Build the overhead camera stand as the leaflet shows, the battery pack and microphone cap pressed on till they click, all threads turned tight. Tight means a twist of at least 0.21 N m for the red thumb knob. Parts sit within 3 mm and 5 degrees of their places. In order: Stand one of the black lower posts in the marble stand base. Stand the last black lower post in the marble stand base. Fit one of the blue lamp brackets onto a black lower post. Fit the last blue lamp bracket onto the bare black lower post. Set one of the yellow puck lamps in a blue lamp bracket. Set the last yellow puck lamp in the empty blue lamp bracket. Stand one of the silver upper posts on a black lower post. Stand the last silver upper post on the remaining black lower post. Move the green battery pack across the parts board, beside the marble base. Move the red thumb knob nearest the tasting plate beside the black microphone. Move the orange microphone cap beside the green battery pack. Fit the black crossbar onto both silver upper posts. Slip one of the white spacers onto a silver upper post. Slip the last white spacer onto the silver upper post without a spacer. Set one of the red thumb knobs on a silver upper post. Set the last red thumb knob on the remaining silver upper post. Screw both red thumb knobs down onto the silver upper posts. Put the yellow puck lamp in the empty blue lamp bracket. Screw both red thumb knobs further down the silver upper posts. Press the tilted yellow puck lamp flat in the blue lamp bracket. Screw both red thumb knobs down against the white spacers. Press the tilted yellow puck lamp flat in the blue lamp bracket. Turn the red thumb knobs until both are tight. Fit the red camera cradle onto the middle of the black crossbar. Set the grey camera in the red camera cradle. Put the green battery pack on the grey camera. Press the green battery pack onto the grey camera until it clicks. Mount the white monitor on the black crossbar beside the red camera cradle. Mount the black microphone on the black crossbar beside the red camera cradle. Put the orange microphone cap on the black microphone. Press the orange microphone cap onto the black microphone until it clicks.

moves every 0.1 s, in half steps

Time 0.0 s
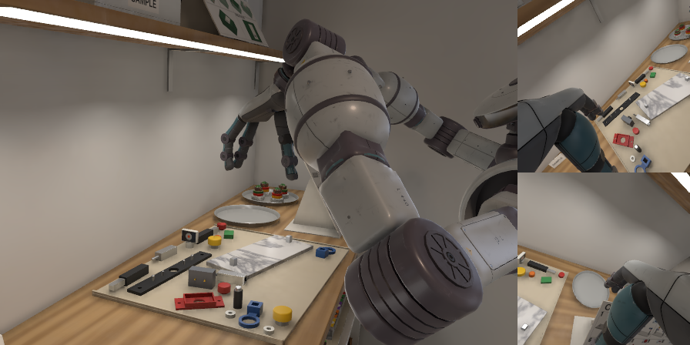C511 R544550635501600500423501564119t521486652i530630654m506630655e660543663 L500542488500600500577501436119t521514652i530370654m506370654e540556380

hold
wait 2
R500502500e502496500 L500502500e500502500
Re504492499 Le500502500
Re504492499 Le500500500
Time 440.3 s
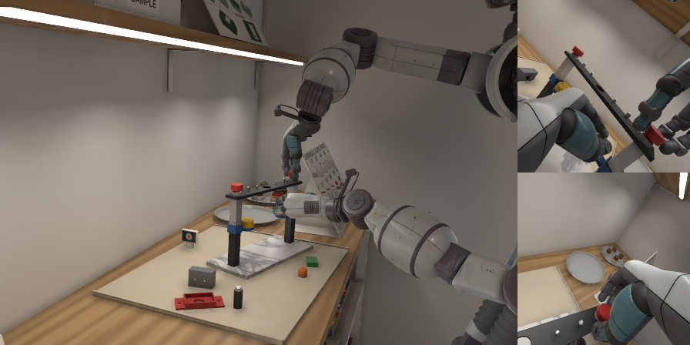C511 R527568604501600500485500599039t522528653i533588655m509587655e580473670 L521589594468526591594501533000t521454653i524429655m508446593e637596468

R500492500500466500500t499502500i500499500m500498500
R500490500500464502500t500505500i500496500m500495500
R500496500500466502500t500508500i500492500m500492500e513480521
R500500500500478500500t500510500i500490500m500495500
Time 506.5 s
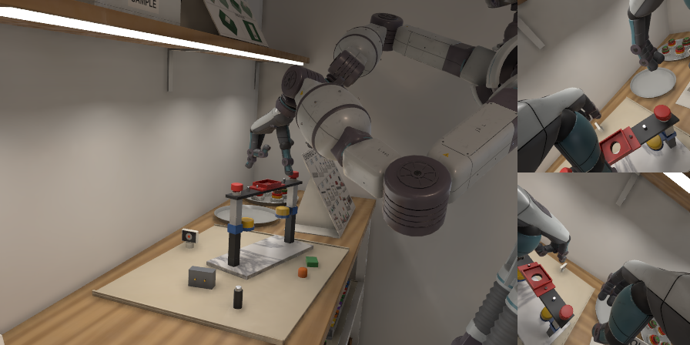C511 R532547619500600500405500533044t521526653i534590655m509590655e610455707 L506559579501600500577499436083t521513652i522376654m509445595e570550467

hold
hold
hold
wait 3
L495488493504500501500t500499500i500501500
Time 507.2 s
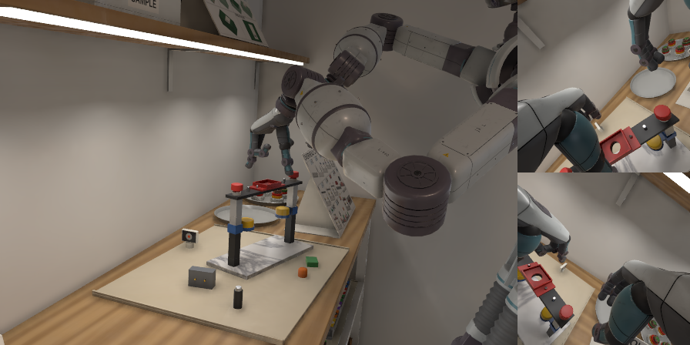C511 R532547619500600500405500533044t521526653i534590655m509590655e610455707 L506559579501600500577500436083t521514652i521376654m509446593e570550467

L489482482509498497500t500496501i500505500
L475492461516492493500t500493501i500507500
L462512442522488490500t500490501i500506499
L450528426527486487500t500489500
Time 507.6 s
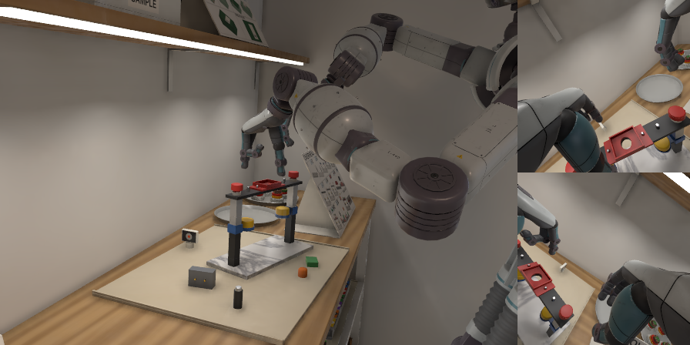C511 R532547619500600500405500533044t521526653i534590655m509590655e610455707 L500558571506599513580503441067t521504653i522387655m509446593e574550461

L446540417531484485500t500489500i500505499
L442548414533482486500t500490500i500507499e557508445
L444552415533482486500t500494500i500503499
L446552417531482483500t500495500i500504500
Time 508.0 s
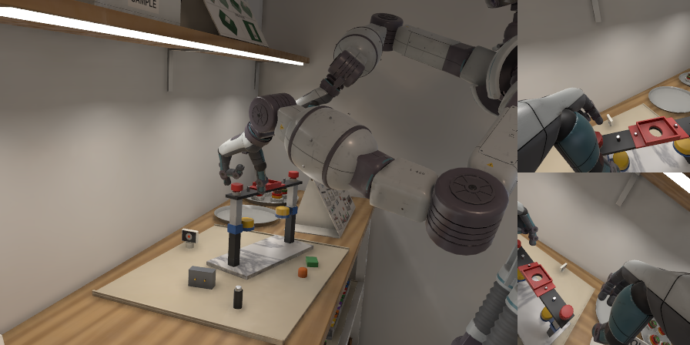C511 R532547619500600500405500533044t521526653i534590655m509590655e610455707 L488567554514592537588506452054t522493653i522393654m509446593e585552450

L446552417531482483500t500495500
L446554419531482485500t500499500
L446556419531482485500t500496500i500506500m500500498
L448562419531482485500t500498500i500501500m499500500
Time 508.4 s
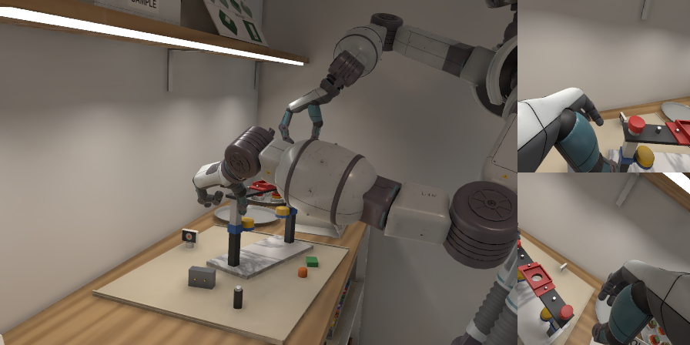C511 R532547619500600500405500533044t521526653i534590655m509590655e610455707 L477578537518579559594505465047t522489653i522398655m509446592e593557448

L449568422531484485500t500496500i500503500m500500499
L456584431527486487500t500499500i500498500m500500501
L463592445522486490500
L476596465514490492500t500501500
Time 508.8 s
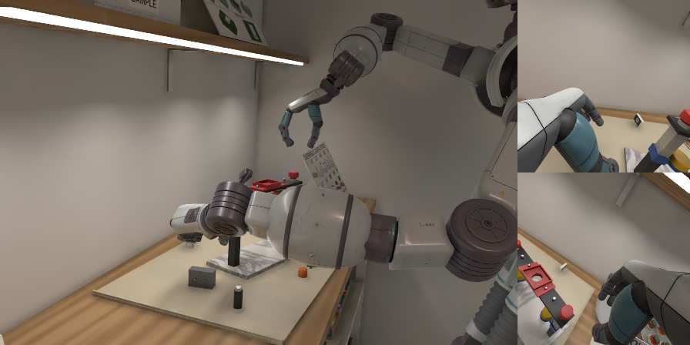C511 R532547619500600500405500533044t521526653i534590655m509590655e610455707 L468595524518564575597502475046t522487653i522397655m509446593e595566454

L487590481507494495500
L495568493
L500548498
L500524502
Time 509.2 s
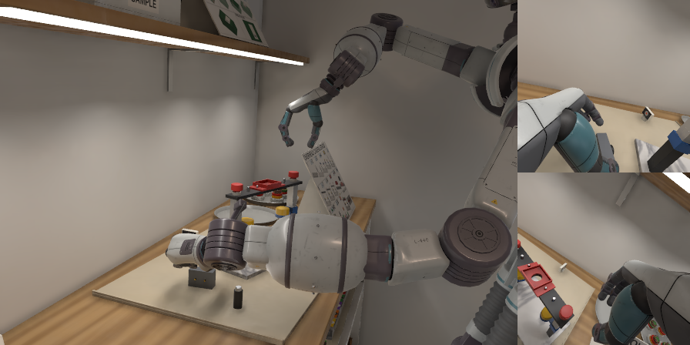C511 R532547619500600500405500533044t521526653i534590655m509590655e610455707 L466608522517562576597501477047t522488653i522397655m509446593e595571460

hold
L500500500
L502500500500500500500
L500502500
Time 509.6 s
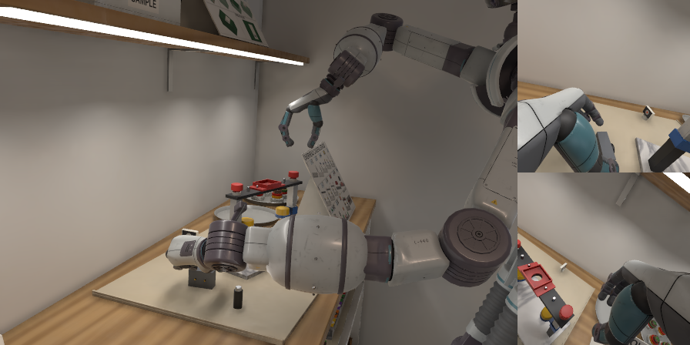C511 R532547619500600500405500533044t521526653i534590655m509590655e610455707 L466608522517562576597501477047t522488653i522397655m509446593e595572461

L500510500
L500520500
L502532500
L500534500500502500500t500498500i500502500
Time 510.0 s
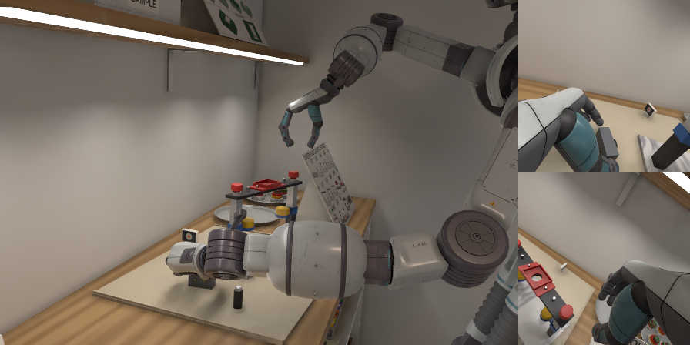C511 R532547619500600500405500533044t521526653i534590655m509590655e610455707 L467613522517562576597501477047t522488653i522397655m509446593e595573462

L500532500t500494500i500505500
L500522500
L500514500t500495500i500505500
Lt500496500i500505500
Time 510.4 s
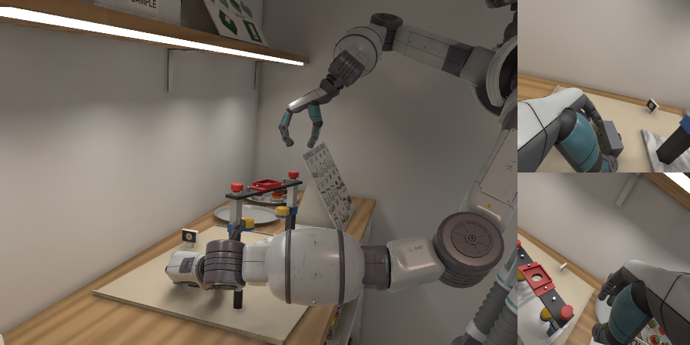C511 R532547619500600500405500533044t521526653i534590655m509590655e610455707 L466617522518562576597501476038t522482653i522402655m509446593e594574465

Lt500496500i500505500
Lt500501500i500501500
Lt500495500i500505500m500500498
L500498500t500489499i501510499m500501496
L500486500t501486498i502513498
L500472500m500500496
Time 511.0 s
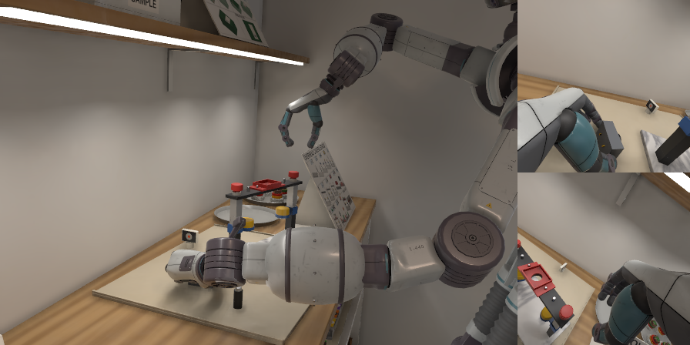C511 R532547619500600500405500533044t521526653i534590655m509590655e610455707 L466615522518563576597501476034t521480653i522405655m509447589e594574464

L500462500t501485498i502515498m500500496
L500464500m500500496
L500478500m500500496
L500492500m500500496
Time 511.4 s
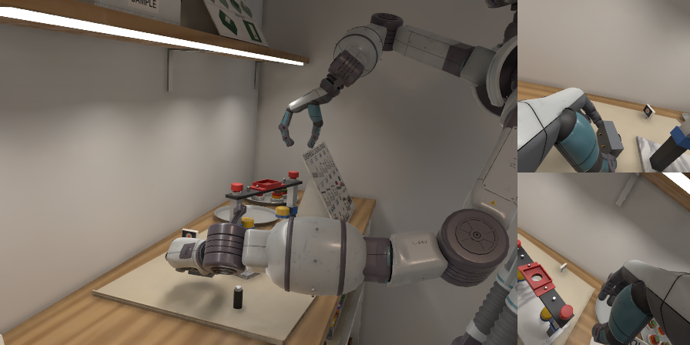C511 R532547619500600500405500533044t521526653i534590655m509590655e610455707 L466609522518563576597501476034t521480653i522405655m509446584e594572462

hold
Lt502485498m500500497
hold
L497494508497504504500m500499498
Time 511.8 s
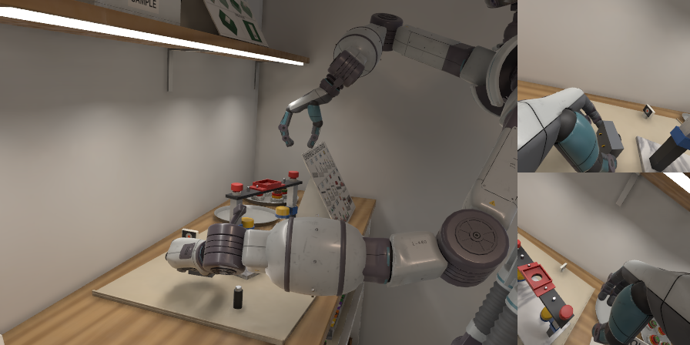C511 R532547619500600500405500533044t521526653i534590655m509590655e610455707 L466609522518563576597501476034t521480653i522405655m509446581e594572462

L492488519495508505500
L488480534490516508500m500498499
L486474546486522512500e458478517
L482468556483526515500e449474523
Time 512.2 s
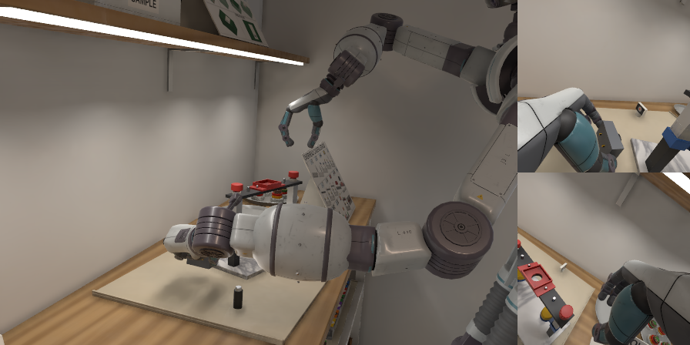C511 R532547619500600500405500533044t521526653i534590655m509590655e610455707 L464606530522570568593506463035t521480653i522405655m509444579e589570465

L479464561483528517500e443472532
L480464565481530517500e442472538
L480462565481532517500
L480464565481532517500
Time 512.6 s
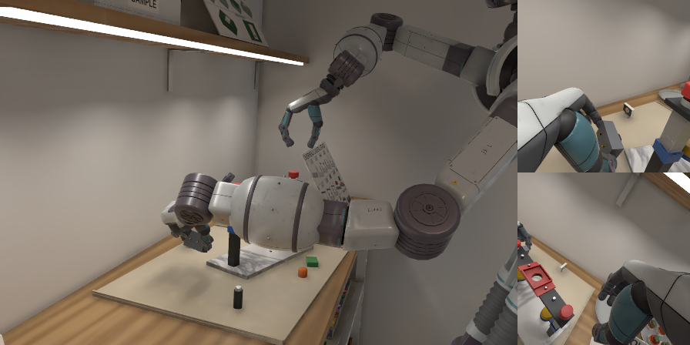C511 R532547619500600500405500533044t521526653i534590655m509590655e610455707 L460599543526581552581510443035t521480653i522405655m509444579e577564472

L480462565481530517500
L480462564481530517500
L482464564483530517500
L483464562483530517500
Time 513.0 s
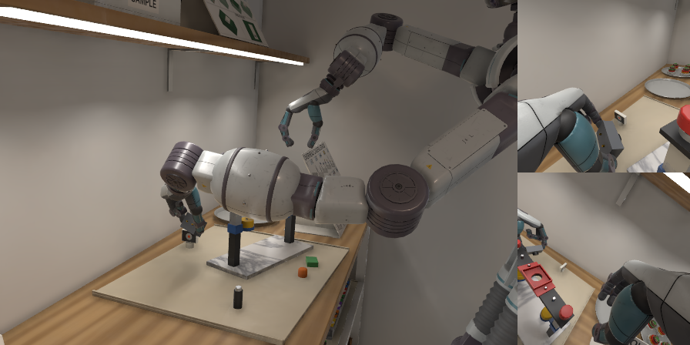C511 R532547619500600500405500533044t521526653i534590655m509590655e610455707 L456592555525591534565510425035t521480653i522405655m509444579e565557483

L487464563483530517500
R500500500 L494464558484530520500
L503464553486530520500
L512464547488530522500
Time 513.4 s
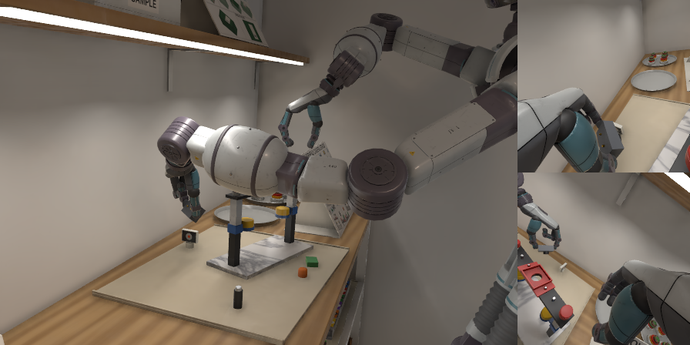C511 R532547619500600500405500533044t521526653i534590655m509590655e610455707 L455585567518597518546509411035t522480653i522405655m509444579e558551492

L517462542490530523500
L526464535492532523500
L531464530494532523500
L538464523496530524500
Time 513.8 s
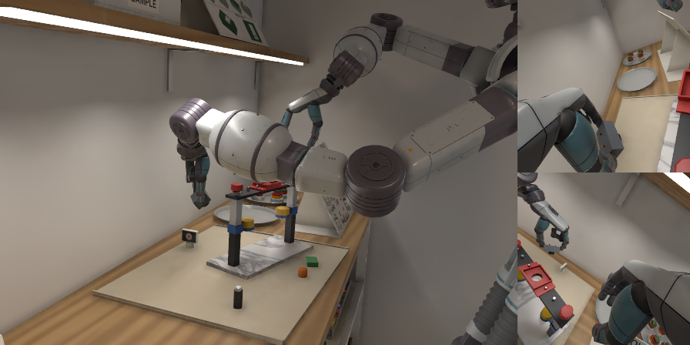C511 R532547619500600500405500533044t521526653i534590655m509590655e610455707 L460577574503599510523509403035t522480653i522405655m509444579e557550492

L543464520498530522500
L548466515500530522500e512502470
L553468512500530522500
L558468506502532523500
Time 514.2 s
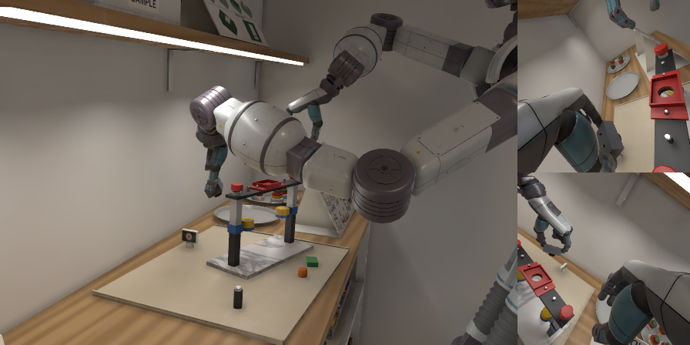C511 R532547619500600500405500533044t521526653i534590655m509590655e610455707 L470570577487599509499509400035t522480653i522405655m509444579e560550486

L560466505502532523500
L563468501504530523500
L565468500504530523500
L567470500506530521500
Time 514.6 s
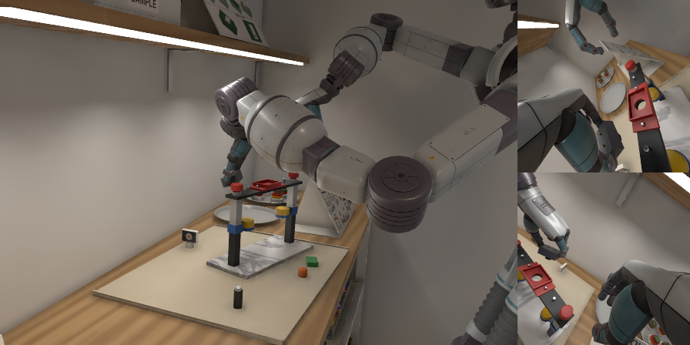C511 R532547619500600500405500533044t521526653i534590655m509590655e610455707 L483563578472595516475509404035t522480653i522405655m509444579e565552478

L565470500506530521500
L563472499504530521500
L560474497504530521500
L557480498505528519500
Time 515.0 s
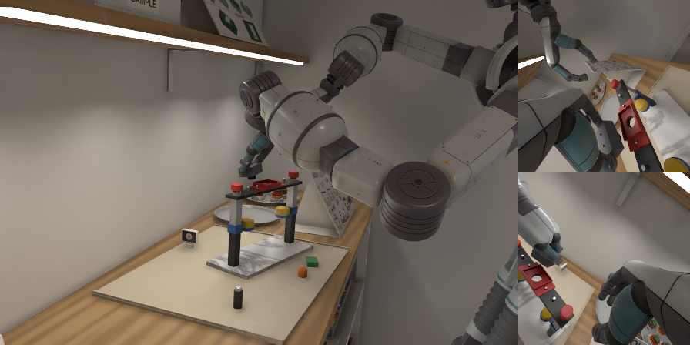C511 R532547619500600500405500533044t521526653i534590655m509590655e610455707 L496558578461588526454505412035t522480653i522405655m509444579e570553470

L553488497505524519500
L549496499503522517500
L543506498501522514500
L529520499502516511500
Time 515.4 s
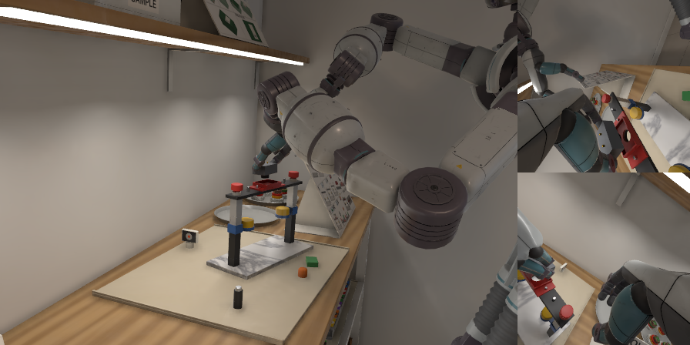C511 R532547619500600500405500533044t521526653i534590655m509590655e610455707 L506557578455582534440500420035t522480653i522405655m509444579e575555464

L514530501
L506522501
L500506500500502500500
hold
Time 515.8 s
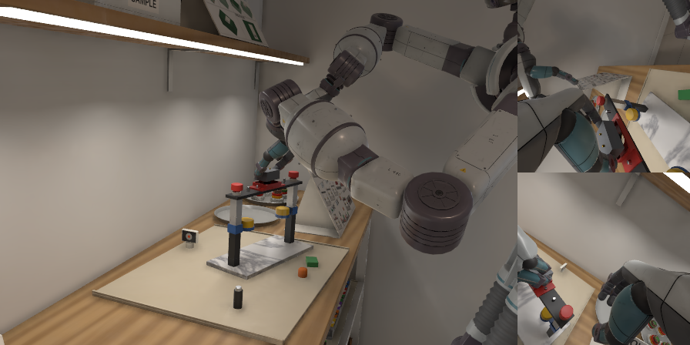C511 R532547619500600500405500533044t521526653i534590655m509590655e610455707 L506561579455582536438500422035t522480653i522405655m509444579e578557463

hold
L502502500
L502506500
L500508500500500502500
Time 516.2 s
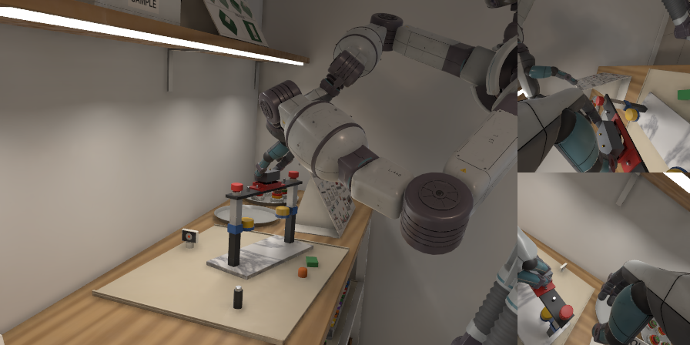C511 R532547619500600500405500533044t521526653i534590655m509590655e610455707 L507562579455582536438500422035t522480653i522405655m509444579e578557463

L500510500
L500510500
L500510500
L500506500
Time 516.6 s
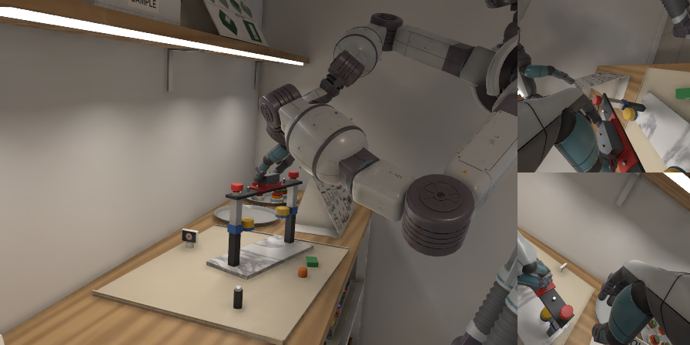C511 R532547619500600500405500533044t521526653i534590655m509590655e610455707 L507564579454581535438499422035t522480653i522405655m509444579e579558462

hold
hold
hold
L500504498502500502500
L500508498t501489499i501511499m500500499
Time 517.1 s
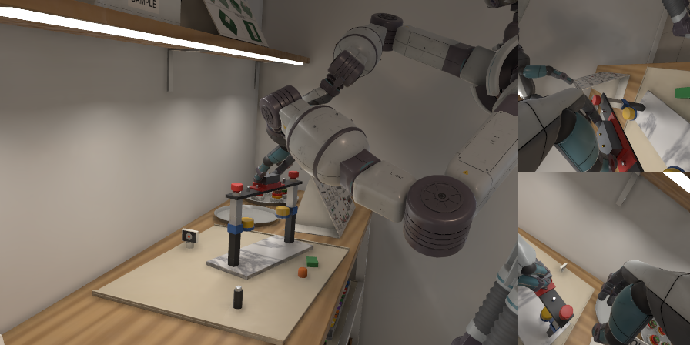C511 R532547619500600500405500533044t521526653i534590655m509590655e610455707 L507565579453581536438499422035t522480653i522405655m509444579e579558462

L502508498t500496500i500504500m500500499
L500504500t500501500i500499500m500500501
Lm500500501
Lt500501500
Lt500501500i500499500
R500500498i500499500m500499500 L500498500t500503500i500497500
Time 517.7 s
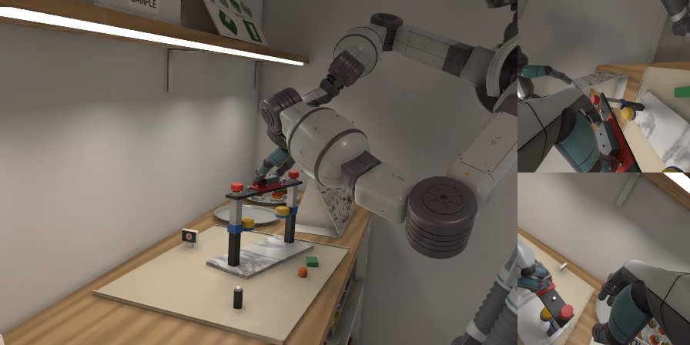C511 R532547619500600500405500533044t521526653i534590655m509590655e610455707 L507566579453581536438499422039t522482653i522403655m509444579e580558462

R502504486500498498500t500503500i499498500m500498499 L500486498t500507500i500493500m500501504
R505510470500494498500t500500501i500499500m500499500 L503474492500498498500t500505500m500501508
R507520450500490500500t500504500i500498500m500497500 L513474474496494491500i500497500m500502509
R510526433500488500500t500499500i500501500m500500501e462510463 L523484453493488484500m500500507
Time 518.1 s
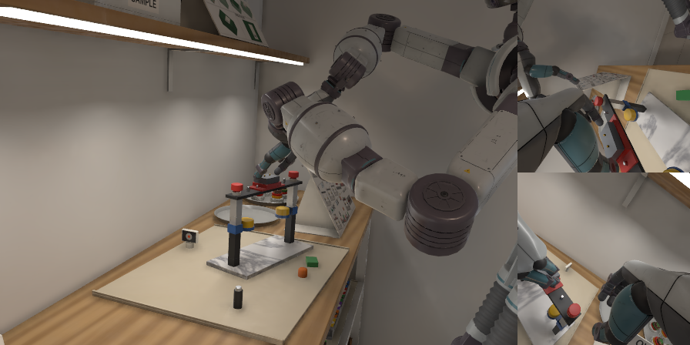C511 R533549613501600500404501529041t521527653i534588654m509589655e607456704 L508562576455582534439500420046t522488653i522397655m509446587e579556460

R513532415500484500500i500501500m500501500e454510451 L532502435490484478500m500500505
R516534403500482500500i500501500m500501500e449514444 L538522424489482474500
R516540399500482500500e446522439 L539536420487480471500m500500502
R516540401498482500500e447526435 L541542422487480471500
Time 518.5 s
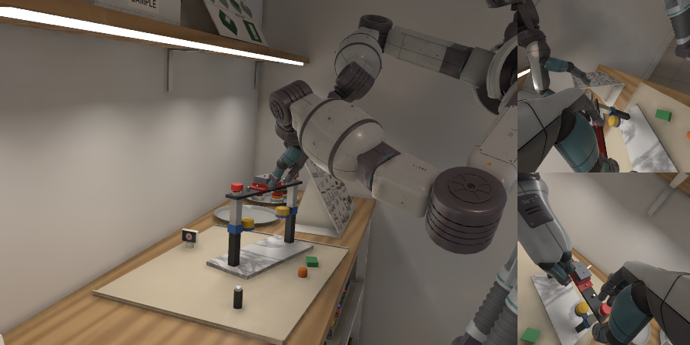C511 R536557594501600501401501517042t521527653i534589655m509589655e596460692 L516566561467592522451503413047t522488653i522397655m509446592e586551449

R512550409498484502500e450532438 L539542422485480471500e541464440
R513564419498486500500e452544440 L539546422485480471500e541460442
R510576433500488500500e457554447 L539544422487480473500t500499500
R510590447500490500500e462564454 L540552424487480471500
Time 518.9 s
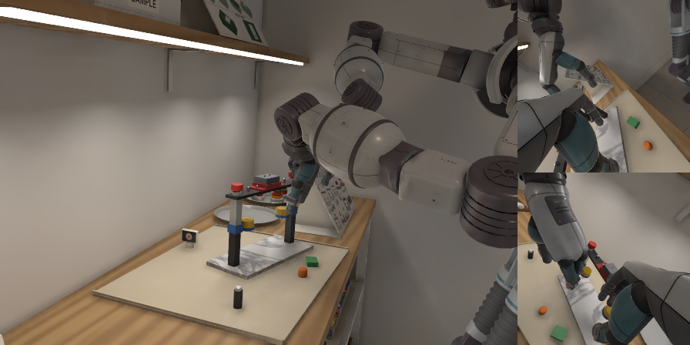C511 R539570577501600501400501506042t521527653i534589655m509589655e586468679 L525575544484598508465502406047t522488653i522397655m509446592e595543436

R507598461500492502500e468570462 L533552433488482476500
R503600472498494502500e477596480 L524550445489486480500
R503606482e487618496 L516544466494492487500
R504608491500498500500e495630503 L509536485497496493500
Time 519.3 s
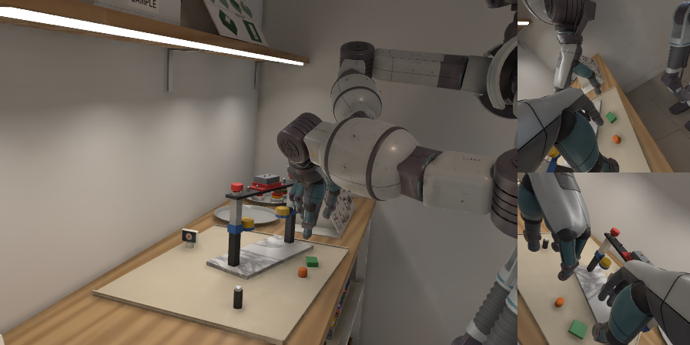C511 R540591569501600500400501502042t521527653i534589655m509589655e580488674 L532586531498600501475500403046t522487653i522397655m509446592e602538430

R501594496500498502500e505618507 L503518496
R502582498
R500562500
R500542500e508548501
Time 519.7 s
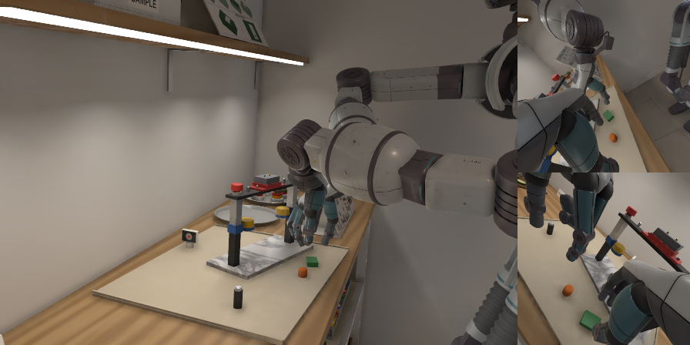C511 R540608569501600500400501501042t521527653i534589655m509589655e581507674 L532588531498600500476500403046t522487653i522397655m509446592e602539430

R500522500e509536506
hold
hold
R502502500
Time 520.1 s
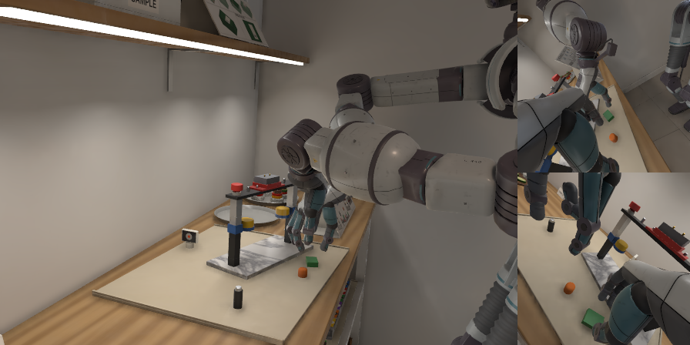C511 R540611569500600500400500501042t521527653i534589655m509589655e582511675 L532588531498600500476500403046t522487653i522397655m509446592e602539430

hold
hold
R500510500
R502522500
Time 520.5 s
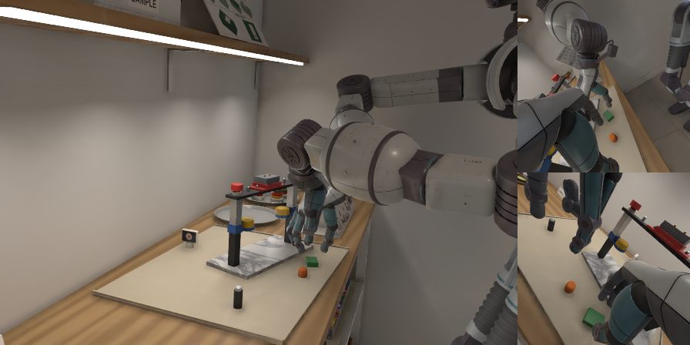C511 R540613569501600500400501501042t521527653i534589655m509589655e582512675 L532588531498600500476500403046t522487653i522397655m509446592e602539430

R502532500
R500532502t500501500i500499500m500498500
R500530500t500505500i500495500m500495500
R500524500m500495500e506528499
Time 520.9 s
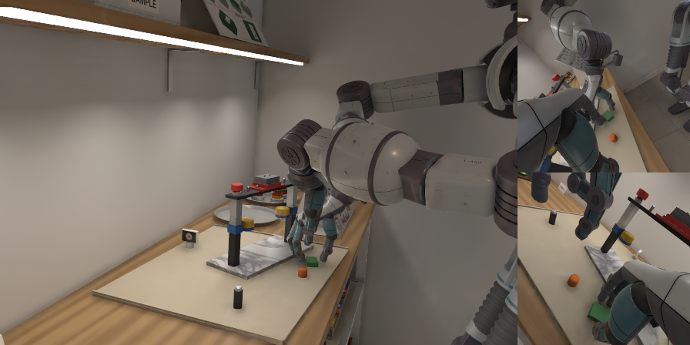C511 R541619569501600500400501501036t521529653i534586655m509586655e583517674 L532588531499600500476500403046t522487653i522397655m509446592e602539430

Rt500504500i500495500m500495500e506522501
R500504500t500503500i500495500m500495500
R500500500t500503500i500495500m500495500
Rt500504500i500495500m500494500
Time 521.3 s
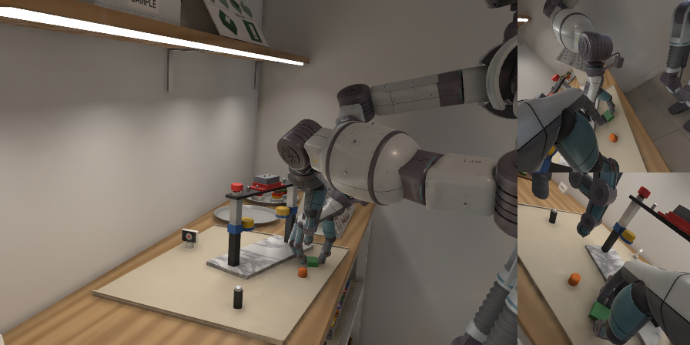C511 R540620569500600500400500501028t521532653i534581655m509580655e584520675 L532588531498600500476500403046t522487653i522397655m509446592e602539430

Rt500499500i500499500m500499500
R500498500t500504499i500499499m500499499
R500488500t501508498i499498499m500498498e505508507
R500474500t501510498i499497499m500496498e506504511
